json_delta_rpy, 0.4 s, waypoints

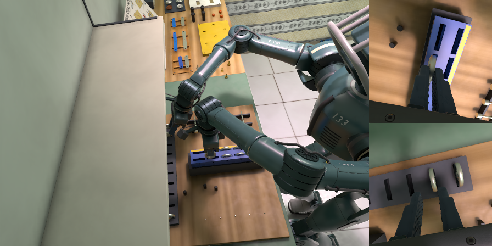R 618 -149 87, 42 0 -91, 0 -100 0, 22. L 487 13 143, 1 0 -100, -1 -100 0, 6. Base. Camera 522 566 969, 4 -64 -77, -99 7 -11

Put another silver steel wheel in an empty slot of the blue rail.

{"right": {"position": {"x": 7.3, "y": -4.5, "z": -3.4}, "rotation": {"roll": 0.0, "pitch": -0.1, "yaw": 0.0}}, "left": {"position": {"x": -7.2, "y": -4.9, "z": -1.3}, "rotation": {"roll": 0.0, "pitch": 0.5, "yaw": 0.0}, "grip": 0.00}}
